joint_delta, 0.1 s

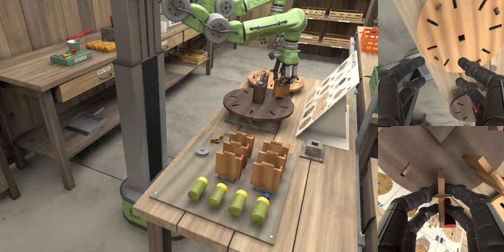R joints -32 33 17 51 137 126 32, 545 102 953, -1 2 -100, -72 70 2, 1, tips 18 -8 146, 18 9 146, -18 9 146, -18 -8 145. L joints 40 -13 80 42 116 158 -127, 401 444 1026, -5 -13 -99, 94 -34 0, 50, tips 18 33 147, 18 -33 147, -18 -33 147, -18 33 147. Torso joints 818. Base. Camera 680 -1100 1414, -37 77 -52, 90 44 1

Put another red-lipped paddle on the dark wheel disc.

R500502491498509486508499t500499501i500501501m500500500r500499501 L500500500500500500500501t500500500m500500500r500500500 B500500500
